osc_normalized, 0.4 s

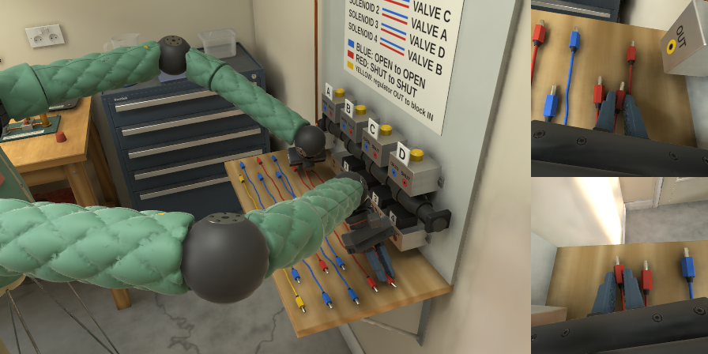R 936 -311 20, 17 -62 -76, -97 -22 -4, 13. L 935 206 21, 14 63 -76, 98 -17 3, 13. Base. Camera 519 -927 757, 20 82 -54, 96 -29 -7

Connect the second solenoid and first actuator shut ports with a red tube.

[-0.191, 0.077, 0.414, -0.005, 0.018, 0.419, 1.00, -0.184, -0.067, 0.421, 0.008, 0.004, -0.433, 1.00, 0.000, 0.000, 0.000]
